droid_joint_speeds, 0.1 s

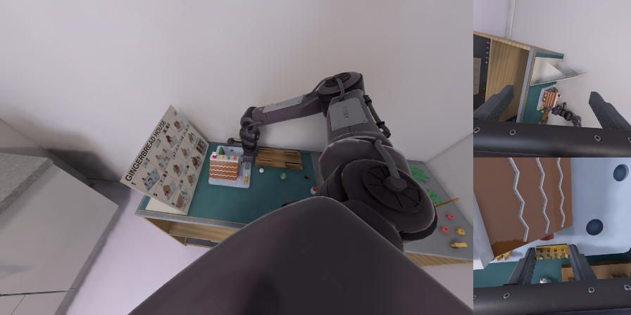R joints 89 60 -124 87 -55 1 -107, 457 -388 48, 0 0 -100, 71 -71 0, 47. L joints 105 146 -86 122 -72 48 138, 262 439 365, 66 -56 -50, 45 -23 86, 110. Torso joints 858. Base. Head -38 52. Camera 112 -46 712, 48 -38 -79, -61 -79 0

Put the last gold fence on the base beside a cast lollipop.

[-0.07, -0.04, 0.00, -0.06, 0.06, 0.00, 0.00, 0.67, 0.00, 0.00, 0.00, 0.00, 0.00, 0.00, 0.00, 0.00, 0.000, 0.000, 0.000, 0.00, 0.00, 0.00]
